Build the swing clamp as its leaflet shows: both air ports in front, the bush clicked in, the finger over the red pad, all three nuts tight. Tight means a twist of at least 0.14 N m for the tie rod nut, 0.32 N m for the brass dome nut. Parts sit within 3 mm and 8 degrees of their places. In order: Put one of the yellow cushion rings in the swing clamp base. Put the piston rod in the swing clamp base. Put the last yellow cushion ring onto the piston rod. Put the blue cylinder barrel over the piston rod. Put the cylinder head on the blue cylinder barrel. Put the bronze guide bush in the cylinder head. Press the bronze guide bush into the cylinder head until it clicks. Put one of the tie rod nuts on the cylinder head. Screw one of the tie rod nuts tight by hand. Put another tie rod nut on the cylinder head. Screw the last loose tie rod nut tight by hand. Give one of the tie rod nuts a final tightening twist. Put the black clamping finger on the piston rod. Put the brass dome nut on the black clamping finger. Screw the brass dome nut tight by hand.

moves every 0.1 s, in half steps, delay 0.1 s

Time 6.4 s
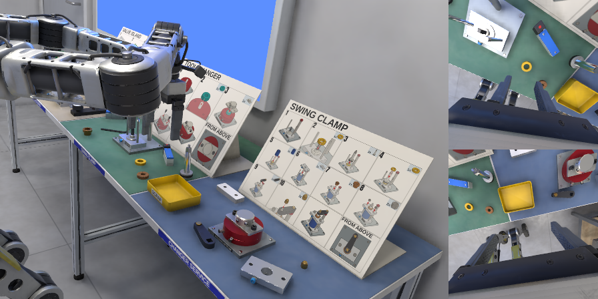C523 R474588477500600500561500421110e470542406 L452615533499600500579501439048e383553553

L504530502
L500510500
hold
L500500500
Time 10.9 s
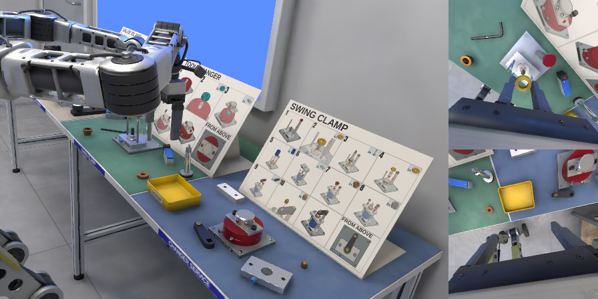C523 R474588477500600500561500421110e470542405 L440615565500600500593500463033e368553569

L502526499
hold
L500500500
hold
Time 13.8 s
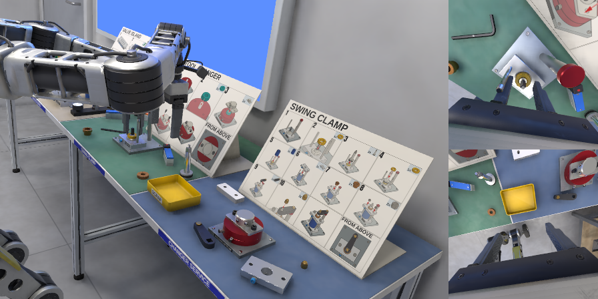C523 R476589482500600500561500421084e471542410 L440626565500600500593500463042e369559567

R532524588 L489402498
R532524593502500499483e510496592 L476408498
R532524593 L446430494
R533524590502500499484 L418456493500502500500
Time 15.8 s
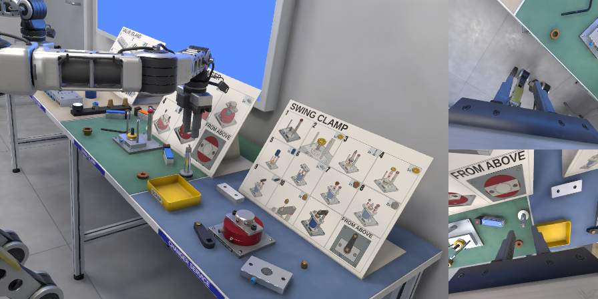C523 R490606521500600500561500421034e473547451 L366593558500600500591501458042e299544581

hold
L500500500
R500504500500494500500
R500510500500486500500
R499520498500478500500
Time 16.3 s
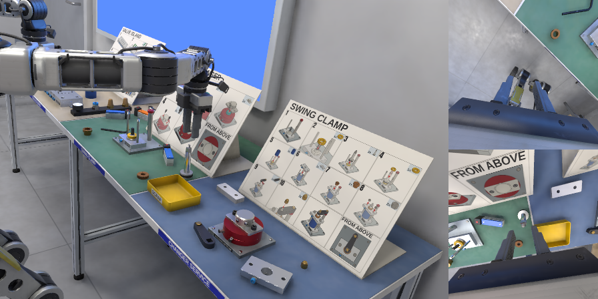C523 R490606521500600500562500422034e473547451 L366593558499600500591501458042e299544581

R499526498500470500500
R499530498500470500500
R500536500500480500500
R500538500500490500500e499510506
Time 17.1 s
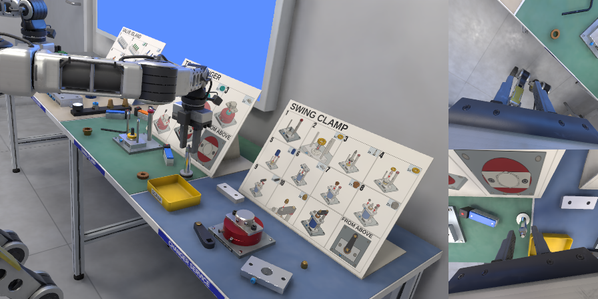C523 R490618520500600500579500439034e473552451 L366593558499600500591501458042e299544581

hold
hold
R500500500500500500466
hold
hold
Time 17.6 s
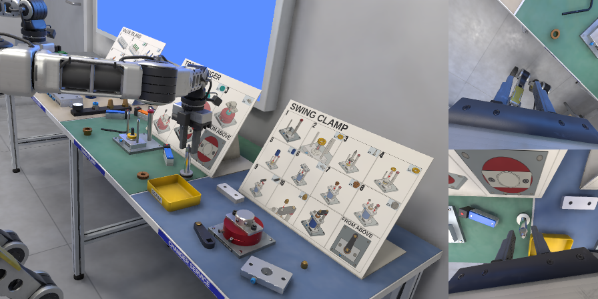C523 R490618521500600500579500439032e473552451 L366593558499600500591501458042e299544581

hold
hold
hold
R500474500
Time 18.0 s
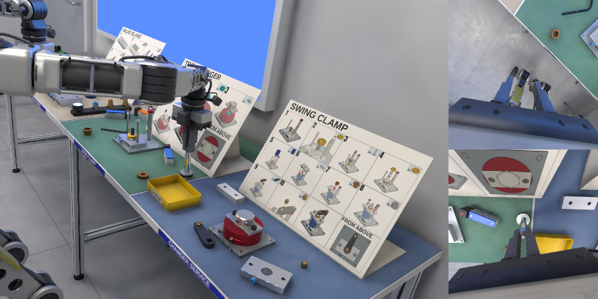C523 R490618521500600500579500439011e473552451 L366593558499600500591501458042e299544581

R500446500
R501414502
R497400500
R476398498500504500500e500450493
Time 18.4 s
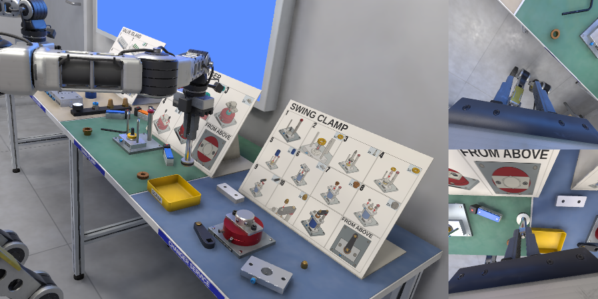C523 R490605521500600500579500439011e473548451 L366593558499600500591501458042e299544581

R452410495500506500500
R425434492500508500500
R407454491500510500500
R396466489498512501500
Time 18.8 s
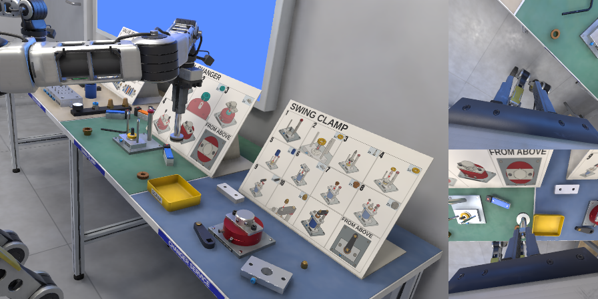C523 R478589519500600500576500435011e473539448 L366593558499600500591501458042e299544581

R394468490498512501500
R396470489500512500500e495476504
R394470490501512502500e493472510
R394468490501512502500e490472517
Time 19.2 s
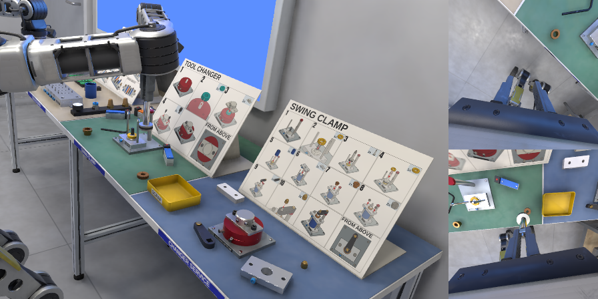C523 R455582517501600500570500429011e472535447 L366593558499600500591501458042e299544581

R395468492498512501500
R397470491498512501500
R398470492500510500500
R411474493501510502500
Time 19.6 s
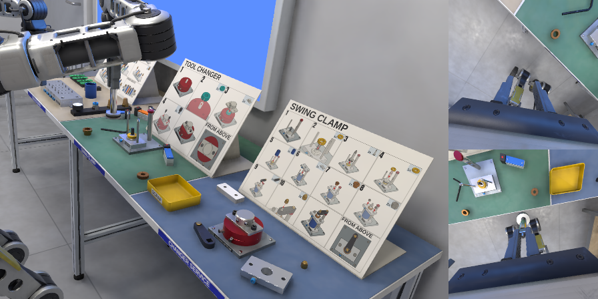C523 R433576515500600500564500423011e470529452 L366593558499600500591501458042e299544581

R431480493501508502500
R462488495
hold
R500498500498500501500
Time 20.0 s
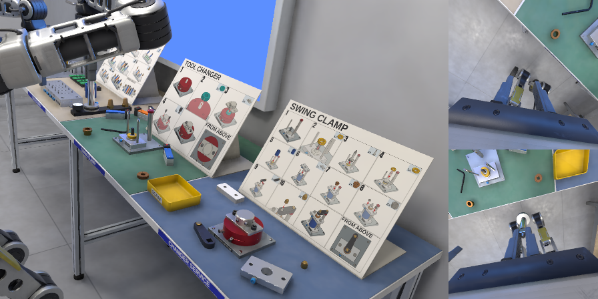C523 R421572514500600500560500420011e466525458 L366593558499600500591501458042e299544581

R501500502
hold
hold
hold
B504500500
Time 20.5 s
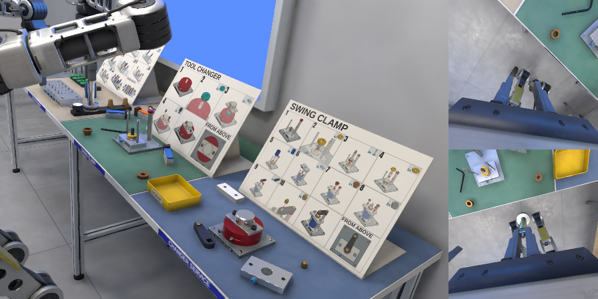C523 R421572514500600500560500420011e466525458 L366593558499600500591501458042e299544581

B516500501
B532500501
B545500502
B552500502
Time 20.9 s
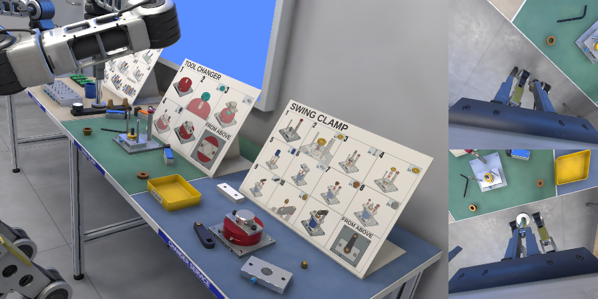C523 R427572520500600500561500420011e471525463 L372593564499600500591501458042e303544586

B552500502
B546500502
B533500502
B516500501
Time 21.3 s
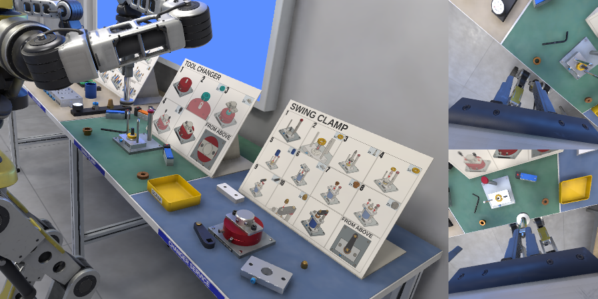C523 R442572536500600499561500421011e486525479 L387593580499600500591501459042e318544601

hold
B499500500
B501500500
B503500500
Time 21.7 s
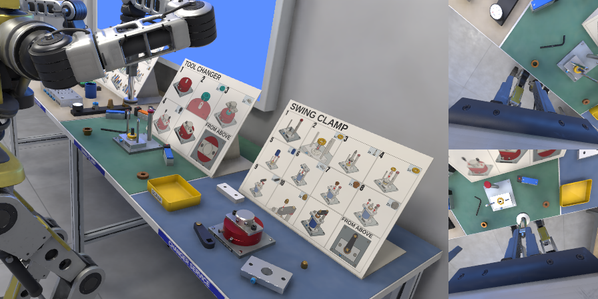C523 R443572537500600500561500421011e489525482 L388593581499600500591501459042e320544604

B504500500
B505500500
B506500500
B507500501
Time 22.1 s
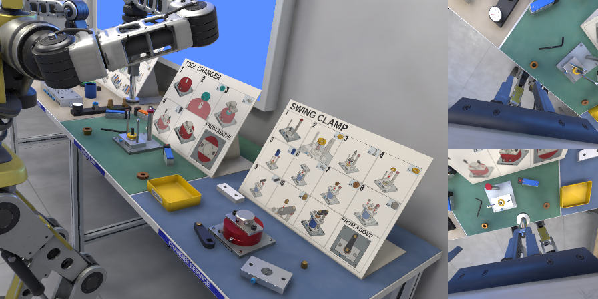C523 R444572539500600500561500421011e490525483 L389593582499600500591501459042e321544605

B508500501
B508500500
B509500500
B509500500
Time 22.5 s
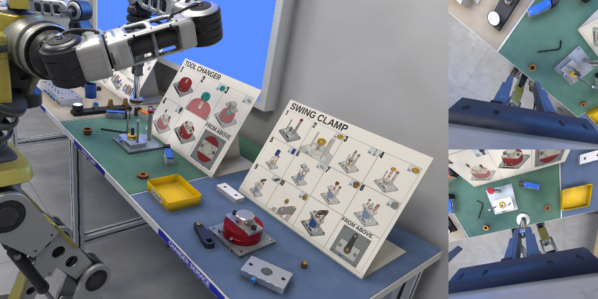C523 R447572541500600500561500421011e492525486 L392593585499600500591501459042e323544607

B510500501
B510500501
B510500500
B510500500
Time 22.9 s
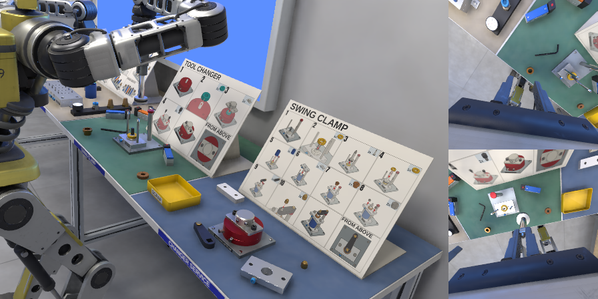C523 R450572544500600500561500421011e495525489 L394593588499600500591501459042e326544610

B511500500
B511500501
B511500501
B511500501
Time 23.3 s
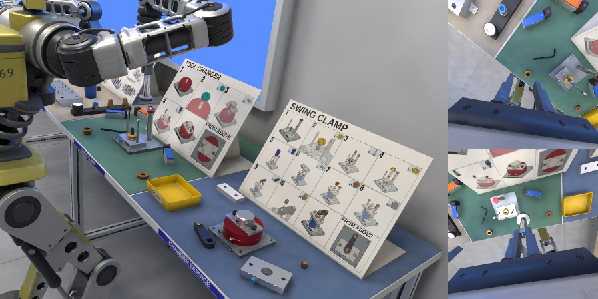C523 R453572548500600500561500421011e498525492 L397593591499600500591501459042e329544613

B511500500
B510500500
B510500500
B510500501
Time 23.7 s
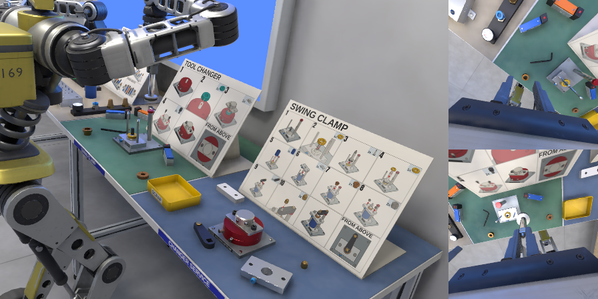C523 R456572551500600500562500421011e502525496 L400593594499600500591501459042e332544616

B509500501
B509500500
B508500500
B508500500
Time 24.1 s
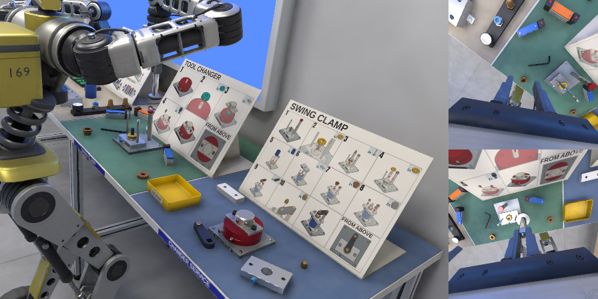C523 R459572554500600500562500421011e504525499 L403593597499600500591501459042e335544619

B507500500
B506500500
B505500501
B504500501
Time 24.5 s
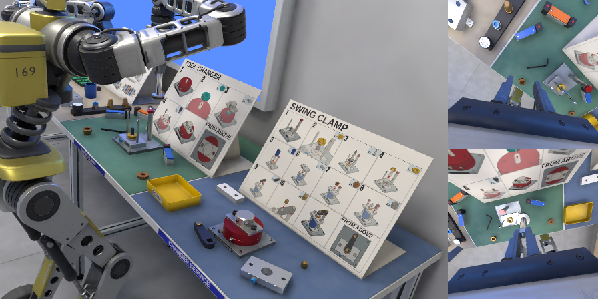C523 R461572556500600500562500421011e506525501 L405593599499600500591501460042e337544621

B503500500
B502500500
hold
hold
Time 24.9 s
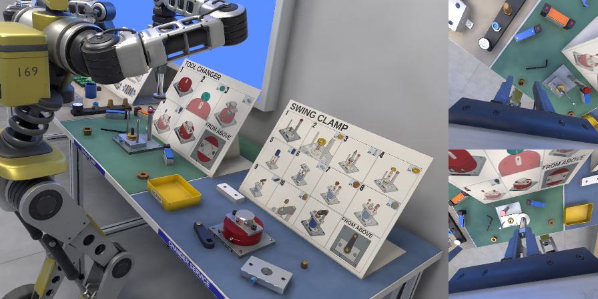C523 R461572557500600500562500421011e507525502 L406593600499600500592501460042e338544622

hold
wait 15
R479506508 L487506527500494500503
R456516517 L475512558500490500505
R431524528 L464518580500486500500
